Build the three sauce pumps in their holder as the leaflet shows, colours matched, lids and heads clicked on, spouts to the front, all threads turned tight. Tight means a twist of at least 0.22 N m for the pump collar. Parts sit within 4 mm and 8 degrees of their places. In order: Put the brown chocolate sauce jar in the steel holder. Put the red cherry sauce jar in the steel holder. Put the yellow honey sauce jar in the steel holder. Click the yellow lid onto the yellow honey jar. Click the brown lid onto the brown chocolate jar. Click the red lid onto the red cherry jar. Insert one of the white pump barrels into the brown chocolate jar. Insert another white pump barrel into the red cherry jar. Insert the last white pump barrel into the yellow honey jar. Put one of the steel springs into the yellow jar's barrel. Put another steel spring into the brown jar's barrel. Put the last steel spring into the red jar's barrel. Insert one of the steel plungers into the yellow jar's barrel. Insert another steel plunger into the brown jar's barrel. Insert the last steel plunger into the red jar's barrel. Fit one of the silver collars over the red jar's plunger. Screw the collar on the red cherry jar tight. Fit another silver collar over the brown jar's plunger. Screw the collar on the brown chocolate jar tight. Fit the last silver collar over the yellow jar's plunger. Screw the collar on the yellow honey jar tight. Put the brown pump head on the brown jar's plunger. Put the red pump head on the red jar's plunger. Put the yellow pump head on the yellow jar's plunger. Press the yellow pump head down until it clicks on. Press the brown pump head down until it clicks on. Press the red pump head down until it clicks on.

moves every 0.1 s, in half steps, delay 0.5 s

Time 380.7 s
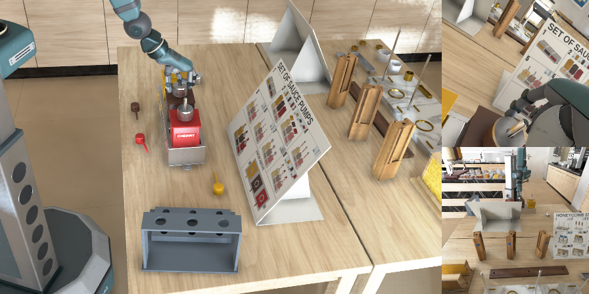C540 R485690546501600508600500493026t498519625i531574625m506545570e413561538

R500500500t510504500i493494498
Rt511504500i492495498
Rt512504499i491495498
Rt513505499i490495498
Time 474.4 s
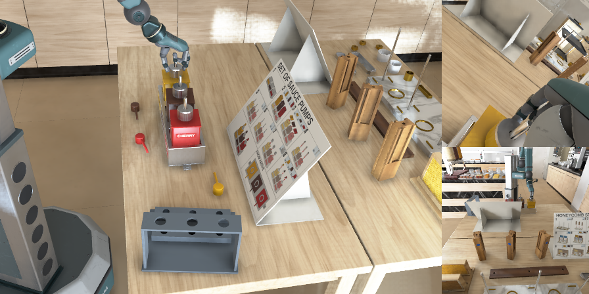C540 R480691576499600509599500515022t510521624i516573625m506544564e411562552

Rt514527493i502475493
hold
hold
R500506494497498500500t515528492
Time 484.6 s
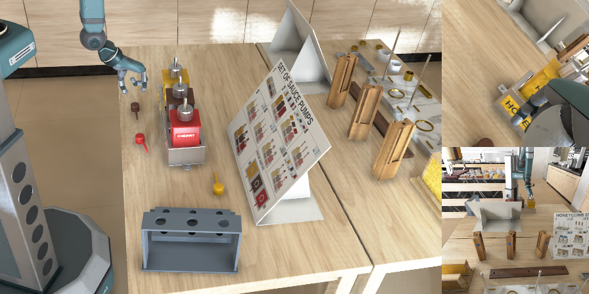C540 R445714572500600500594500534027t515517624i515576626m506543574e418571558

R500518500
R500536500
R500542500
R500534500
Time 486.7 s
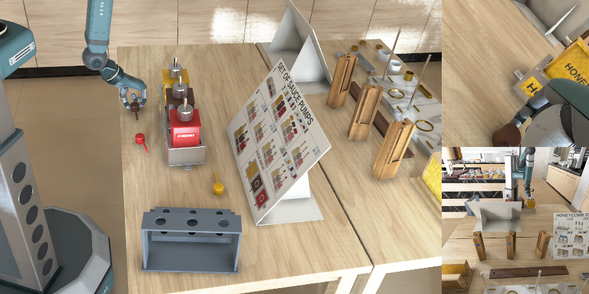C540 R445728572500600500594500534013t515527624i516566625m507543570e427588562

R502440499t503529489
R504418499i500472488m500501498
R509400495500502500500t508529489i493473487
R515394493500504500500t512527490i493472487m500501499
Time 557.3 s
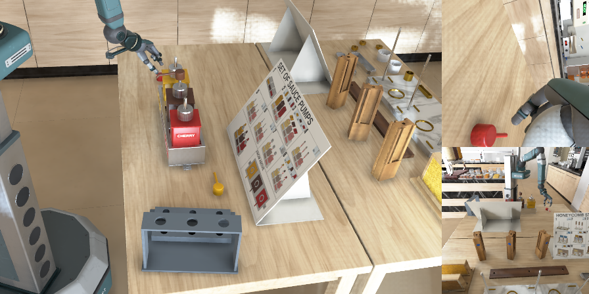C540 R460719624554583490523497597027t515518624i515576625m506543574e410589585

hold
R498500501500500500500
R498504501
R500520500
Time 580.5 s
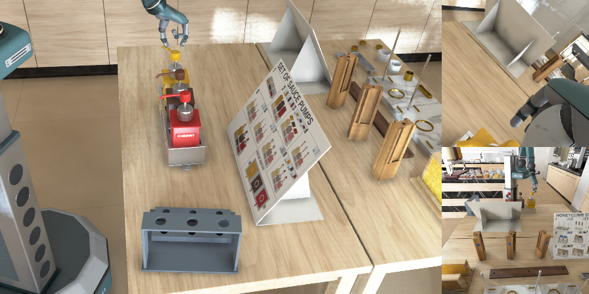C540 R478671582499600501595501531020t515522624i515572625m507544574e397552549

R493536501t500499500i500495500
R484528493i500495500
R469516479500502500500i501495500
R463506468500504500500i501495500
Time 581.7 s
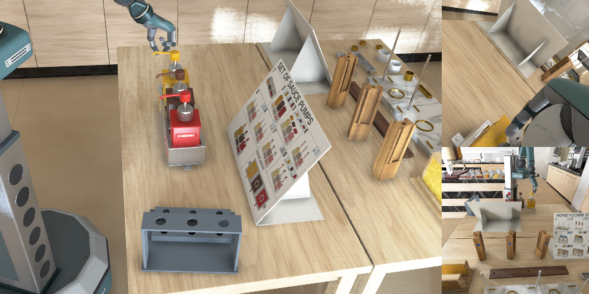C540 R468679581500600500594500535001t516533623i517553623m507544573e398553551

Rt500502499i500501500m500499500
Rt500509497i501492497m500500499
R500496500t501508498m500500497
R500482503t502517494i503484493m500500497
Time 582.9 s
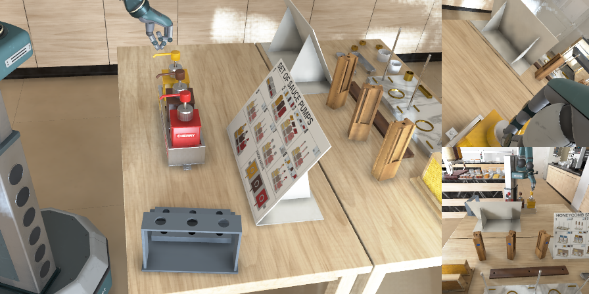C540 R467671576500600500595500532000t515540623i517554625m506544572e392549547

R522500390500526500500t500501500
R522502390500526500500
R521506388500524500500
R519512390497524500500
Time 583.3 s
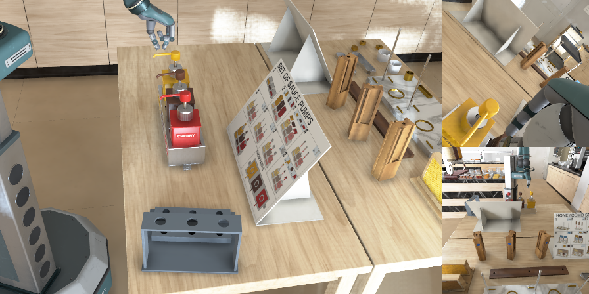C540 R470665559500600500598500518000t515537624i516557626m506544574e387545540

R519520398497522500500
R515526422499516498500
R509530448500510500500
R502520472
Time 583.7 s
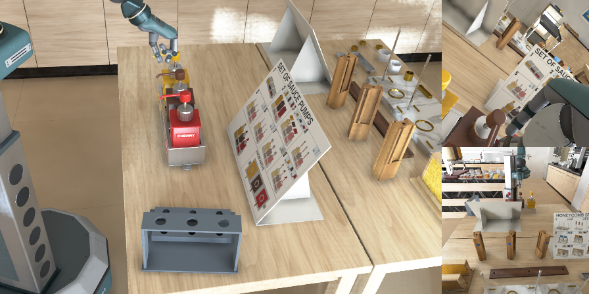C540 R474665541500600501600500502000t515537624i516557626m506544574e388545535

R500508487
R500502494499500498500
hold
hold
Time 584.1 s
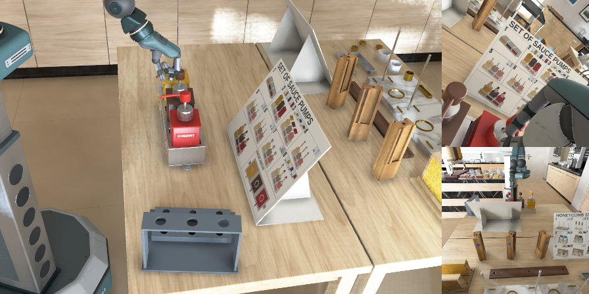C540 R478669523500600501599500489000t515537624i516557626m506544574e393548529

hold
hold
R501484517500496497500
R503470537499492493500
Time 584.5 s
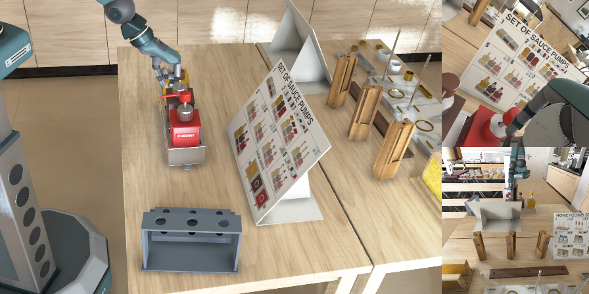C540 R478671521500600500599500487000t515537624i516557626m506544574e395549528

R506468566500486484500
R508478587500482479500
R510488602501478476500
R511494606502478477500
R511496609503478476500
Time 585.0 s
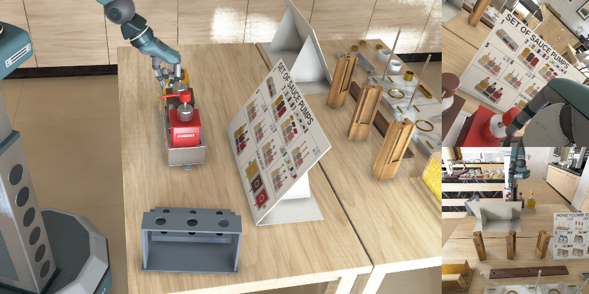C540 R478670522501600500599499488000t515537624i516557626m506544574e394549528

R511500609505478475500
R509504610505478475500
R509508607506480476500
R510514604509480477500
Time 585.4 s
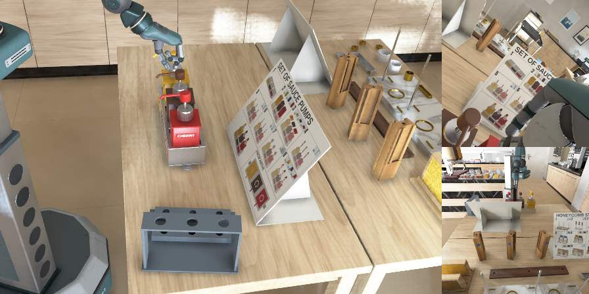C540 R480665537514599500599486500000t515538624i516557626m506544574e391547533

R509520597509482479500
R506526576507486484500
R504528551505492488500
R501520526503496495500
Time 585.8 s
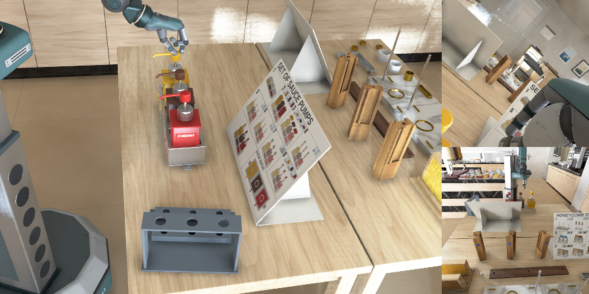C540 R483665561532595507593468516000t515538624i516557626m506544574e396550542

hold
R500502503
hold
R500500500
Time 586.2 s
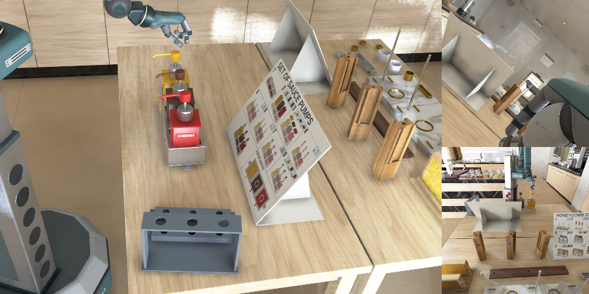C540 R486668577542590514587456524000t515538624i516557626m506544574e402555548

Rt514505499i499514502m500499504
Rt537520491i499542499m498509530
Rt547536476i506567485m496551551
Rt534548462i509567472m494596531
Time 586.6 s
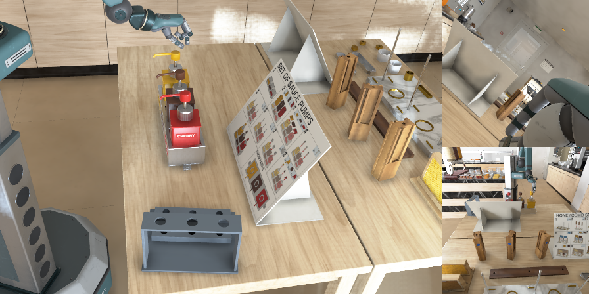C540 R486671581544588516585453525000t515538624i516557626m506544574e404558550

Rt502550457i510542476m500593500
Rt493533470i507517487
Ri504507493m503517488
Rt495505496i502504495m501510491
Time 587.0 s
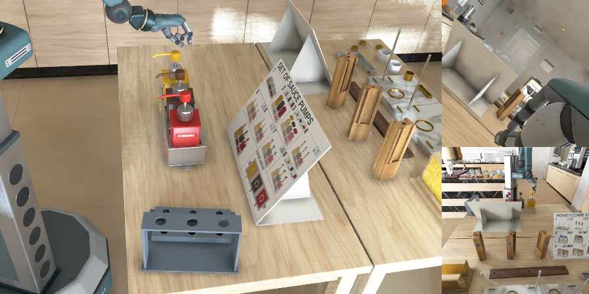C540 R486671581544588516585453525000t531543623i515574628m506543584e404558550

R500504500t497501500m500507493
R500526500
R500552500i500501499
R501576502
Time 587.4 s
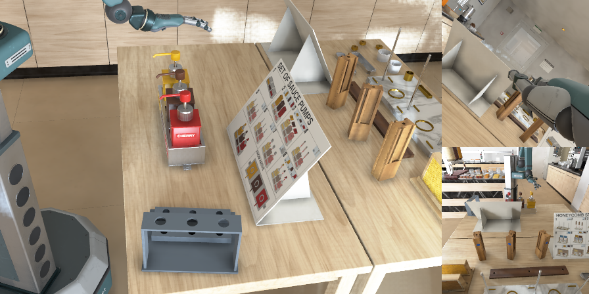C540 R486671581544588516585453525027t560599578i525639602m503643612e404558550

R500586503502500499500
R498578501
R497562500
R500542500
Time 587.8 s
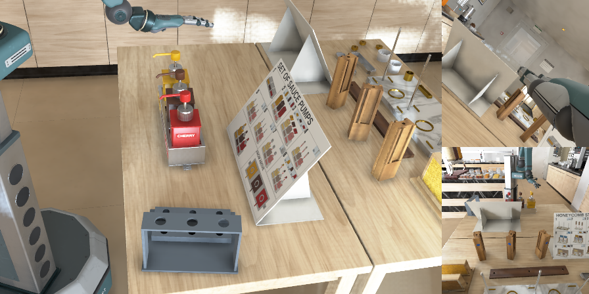C540 R486673581544588516585453525029t556604574i527643597m504653603e406559551

R498528501
R498520501
R498520501
R500524503
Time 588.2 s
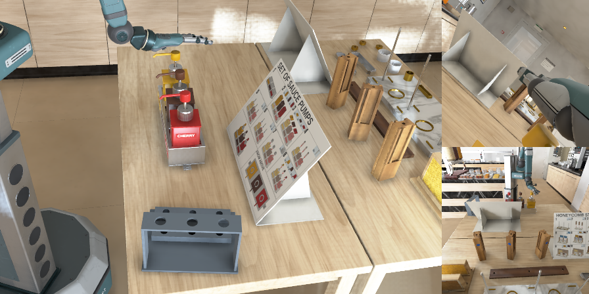C540 R486689581544588517585453524029t556604574i527644597m504653602e416571554

R498528504500498500500
R498522504
hold
hold
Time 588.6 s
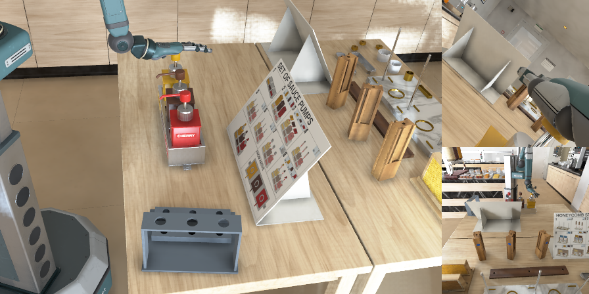C540 R486694581544588517585453525029t556604574i527644597m504653602e420576555

R500504500
R500486497503502500500
R502464496
R504448489503502497500
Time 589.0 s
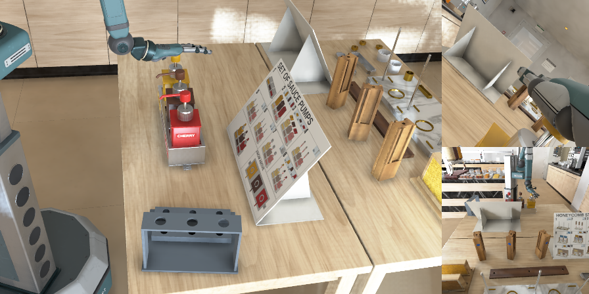C540 R486696581545588516584453526029t556604574i527644597m504653602e421577556

R506460464502508499500
R514480436500514500500
R522494414500518500500
R521500404500520500500
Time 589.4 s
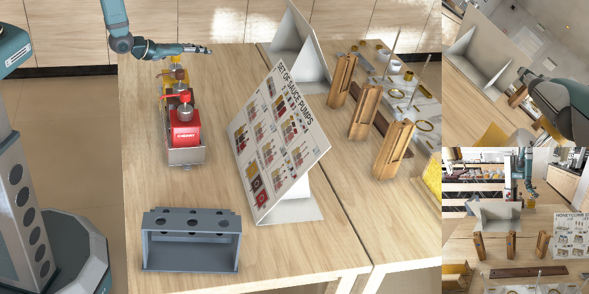C540 R486695581543589516585454525029t556604574i527644597m504653602e420576555

R519502405500520500500
R519506414500518500500
R514522439499512498500
R506538466499506498500
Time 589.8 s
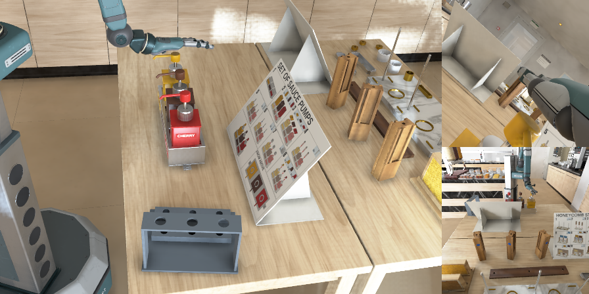C540 R487687574545588514586453520029t556604574i527644597m504653602e416570550

R502538487
R502528496
R499520498
R498520501
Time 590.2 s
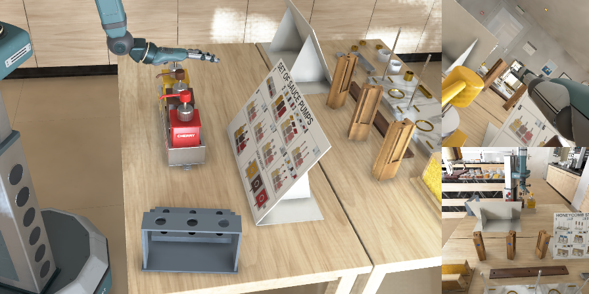C540 R491688555546588508588453508029t556604574i527644597m504653602e418570542

R500526503
R500528506
R498522504
hold
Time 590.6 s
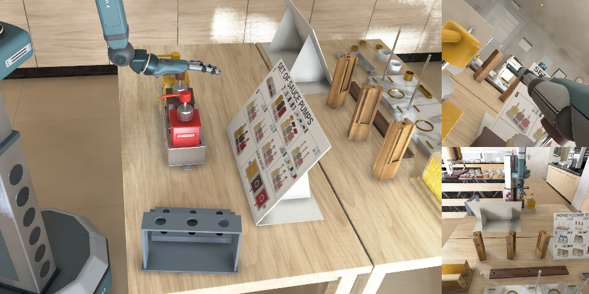C540 R493694551547588507588452506029t556604574i527644597m504653602e423576540

hold
hold
hold
hold
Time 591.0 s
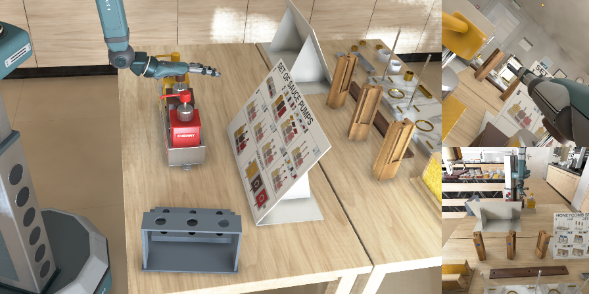C540 R492696551547588506588453506029t556604574i527644597m504653602e424577540

R501504504
R500486500
R503464497503502497500
R502448490503504497500
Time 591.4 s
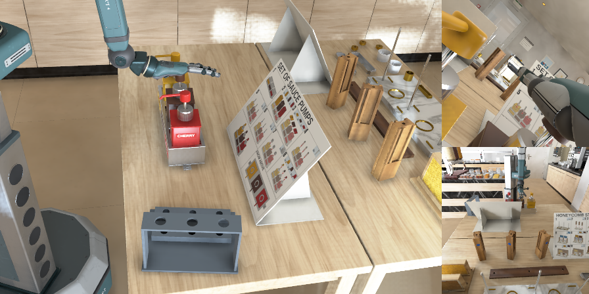C540 R492696551547588506588453507029t556604574i527644597m504653602e424577540

R504460465502508499500
R514482436500512500500
R522496414500518500500
R523500403500520500500
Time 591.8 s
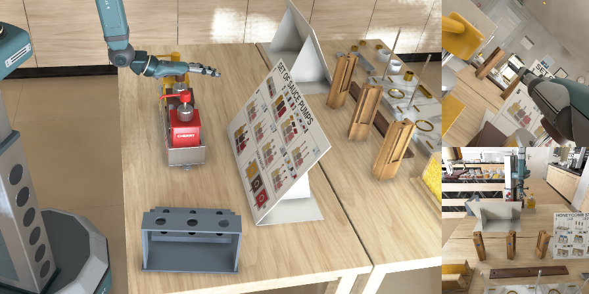C540 R492695550546589506588454506029t556604574i527644597m504653602e423576540

R518500404500520500500
R516506413499516498500
R511522441499512498500
R504538468
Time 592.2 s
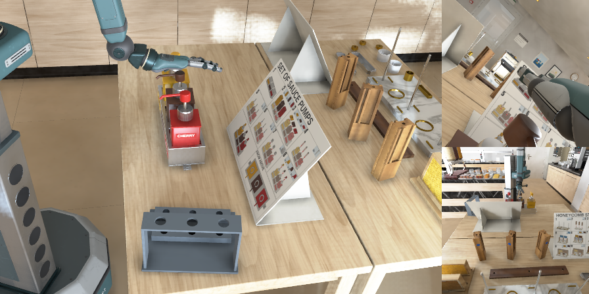C540 R494687543547588504588453501029t556604574i527644597m504653602e419570536

R501538486
R500528494
R500520500
R498522504
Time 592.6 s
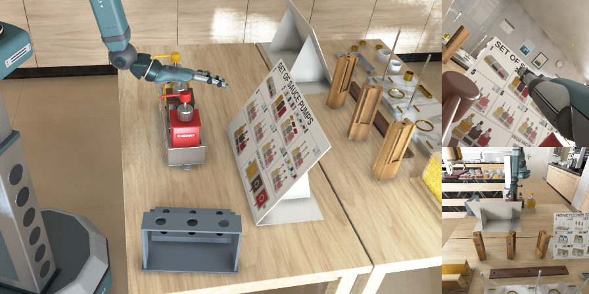C540 R498688524547588498588453489029t556604574i527644597m504653602e420571527

R500526506
R500528506
hold
R498522504
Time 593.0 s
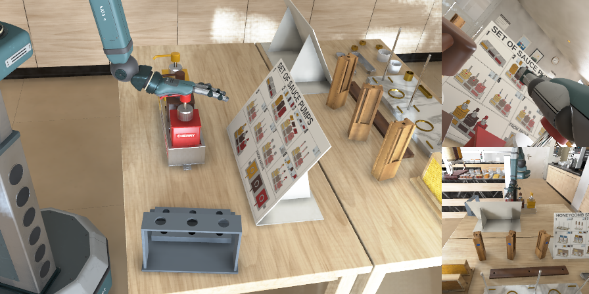C540 R499694520548588496587452487029t556604574i527644597m504653602e423577525

hold
hold
R500504503
R500486500
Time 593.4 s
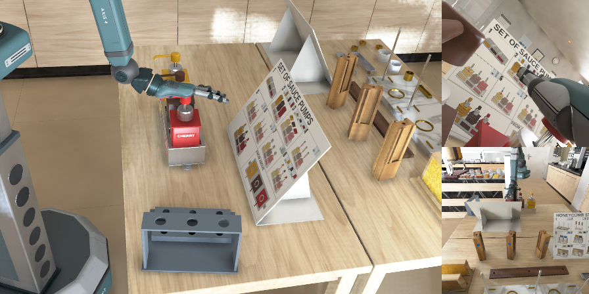C540 R499696520547588496587453488029t556604574i527644597m504653602e424578525

R501464502
R497442503
R481434505
R461436507
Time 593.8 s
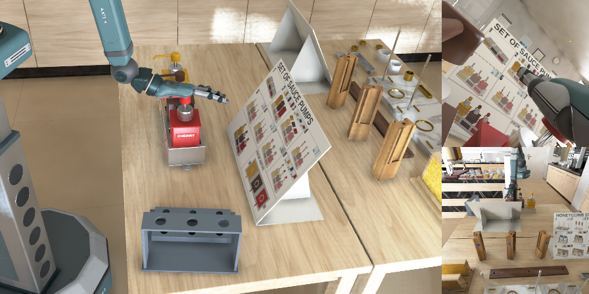C540 R499696520547588496587453488029t556604574i527644597m504653602e424578525

R434438509
R414440510
R405446512
R407452510
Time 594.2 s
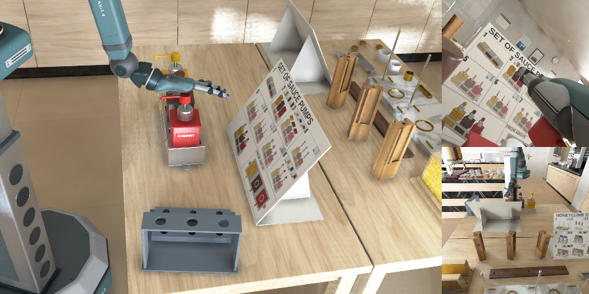C540 R499689520547588496587453487029t556604574i527644597m504653602e420573525

R423464508
R443474506
R469486503
hold
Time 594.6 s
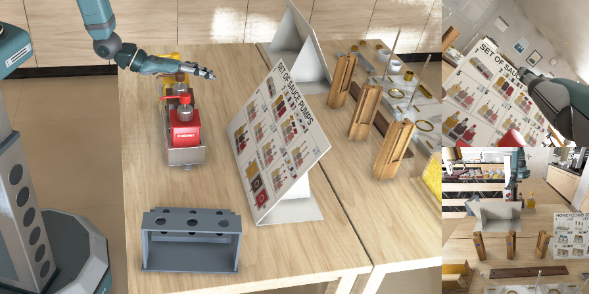C540 R486676521548588496587452487029t556604574i527644597m504653602e409560526

hold
hold
hold
hold
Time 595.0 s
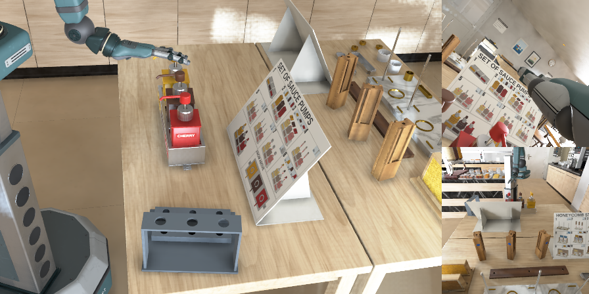C540 R470668523548588496587452487029t556604574i527644597m504653602e397551528

hold
hold
hold
hold
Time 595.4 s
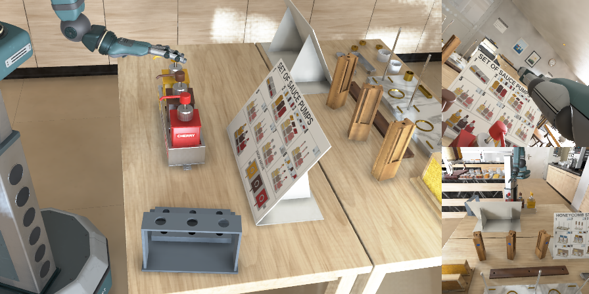C540 R469667523547588496587452487029t556604574i527644597m504653602e396550528

hold
hold
hold
hold
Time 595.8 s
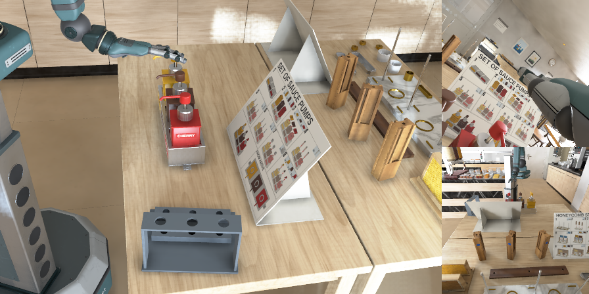C540 R469667523547588496587453487029t556604574i527644597m504653602e396550528

hold
hold
hold
hold
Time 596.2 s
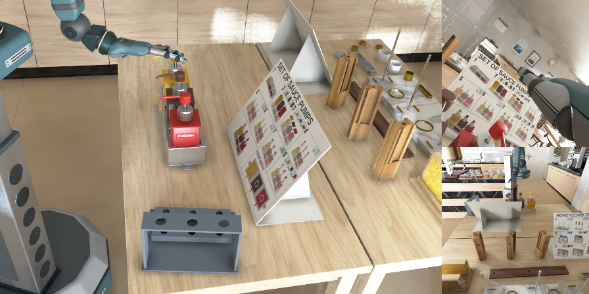C540 R469667523547588496587453487029t556604574i527644597m504653602e396550528

done
